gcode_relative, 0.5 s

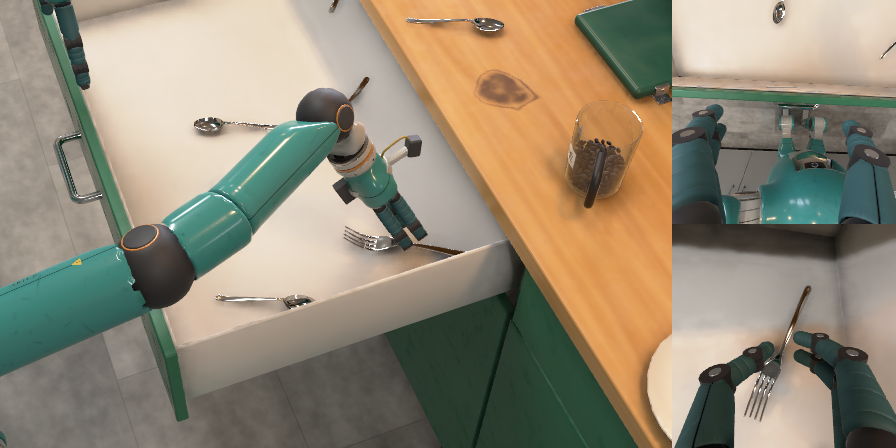R 809 -151 42, 43 -24 -87, -4 -97 25, 21, tips 0 -19 146, 12 18 146, -12 18 146. L 445 138 262, 0 0 -100, 0 -100 0, 126, tips 0 75 145, 12 -74 147, -12 -74 147. Camera 352 -956 1232, 25 56 -79, 93 -38 2

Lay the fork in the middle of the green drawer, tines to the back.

T1 G91 G1 X1.9 Y-3.4 Z-11.4 A0.0 B0.0 C-1.7 S21.2
